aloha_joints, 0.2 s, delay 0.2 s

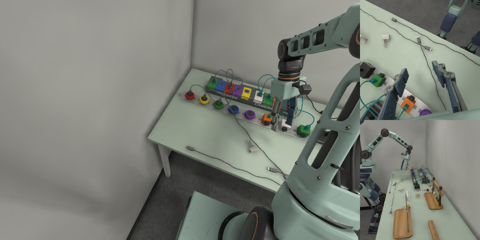R joints 8 41 15 90 -28 76 -27, 482 -78 187, -34 -34 -88, -70 71 0, 65. Torso joints 359. Base. Camera -13 163 725, 53 22 -82, 38 -92 0
[0.148, 0.710, 0.254, 1.566, -0.492, 1.328, -0.473, 0.47, 0.359, 0.000, 0.000, 0.000]

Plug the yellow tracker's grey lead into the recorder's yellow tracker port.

[0.124, 0.785, 0.182, 1.636, -0.721, 1.342, -0.525, 0.47, 0.360, 0.000, 0.000, 0.000]
